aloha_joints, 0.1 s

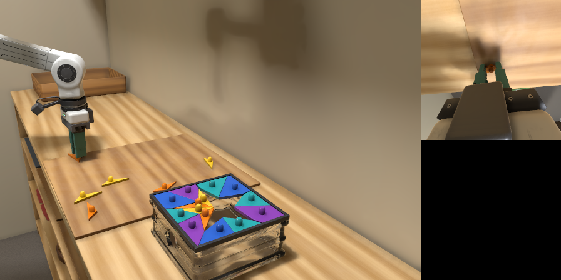R joints -96 80 113 111 -72 -73 -24, 608 230 32, 0 0 -100, 7 -100 0, 22. Torso joints 441. Base. Camera 422 -757 440, 49 79 -37, 85 -52 2
[-1.675, 1.401, 1.970, 1.945, -1.254, -1.273, -0.421, 0.24, 0.441, 0.000, 0.000, 0.000]

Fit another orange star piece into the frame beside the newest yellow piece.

[-1.674, 1.397, 1.972, 1.942, -1.249, -1.271, -0.421, 0.01, 0.441, 0.000, 0.000, 0.000]
